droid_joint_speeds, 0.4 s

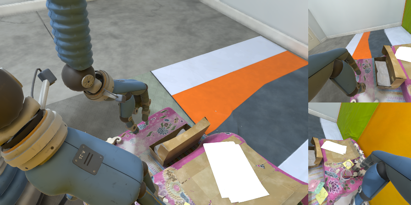R joints 115 -10 15 102 37 29 -27, 687 -81 251, 0 0 -100, 100 0 0, 154, tips 26 -17 196, 37 167 198, 7 168 200, -22 168 194. L joints 96 -10 6 93 72 44 18, 642 274 105, 25 -6 -97, -26 -97 -1, 21, tips 27 -42 197, 28 -107 199, 11 -70 118, -18 -65 106. Torso joints 42. Camera 788 -278 741, -13 72 -69, 97 23 5

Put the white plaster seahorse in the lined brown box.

[0.00, 0.00, 0.00, 0.00, 0.00, 0.00, 0.00, 0.00, 0.000, 0.000, 0.000, 0.000, 0.000, 0.000, 0.000, 0.000, 0.000, 0.000, 0.000, 0.000, -0.05, 0.02, 0.23, -0.12, 0.68, 0.28, -0.10, 0.87, 0.000, 0.001, 0.003, 0.001, -0.003, 0.003, 0.001, 0.001, 0.002, 0.000, 0.000, 0.003, 0.000]
